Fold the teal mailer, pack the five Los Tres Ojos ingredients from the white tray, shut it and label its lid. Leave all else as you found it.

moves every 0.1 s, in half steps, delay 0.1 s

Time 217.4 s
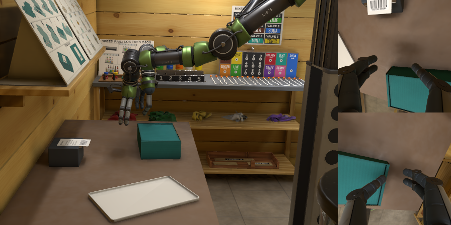C515 R473620699482597518457476587036t500473646i512526647m488526646e560555723 L458619650488596473501527596074t500546646i512455647m488455647e548540635

Re496522500 Le502528501
Re496532499 Le504538500
Re496534499 Le502540501
Re496538500 L502496501e502542501
Re494540500 Le500546500
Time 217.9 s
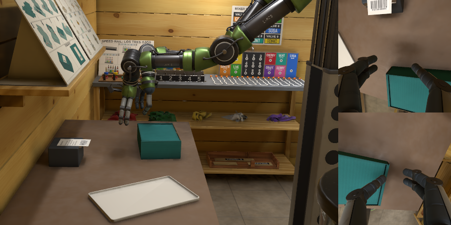C515 R473620699481597517457476587036t500473646i512526647m488526646e561560724 L458619650488596473501527596074t500546646i512455647m488455647e550547635

Re492544499 Le500548500
Re492546499 Le497550501
Re490546498 Le497550501
Re490546498 Le496548500
Re488544498 Le494546500
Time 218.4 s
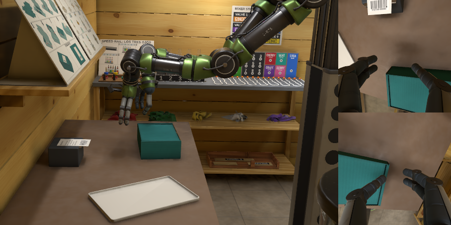C515 R473620699481597517457476587036t500473646i512526647m488526646e560570723 L458619650488596473501527596074t500546646i512455647m488455647e551559635

Re488544498 Le493546502
Re486544497 Le491546501
Re486544497 Le491546501
Re484544496 Le490544503
Re484538496 Le489540502
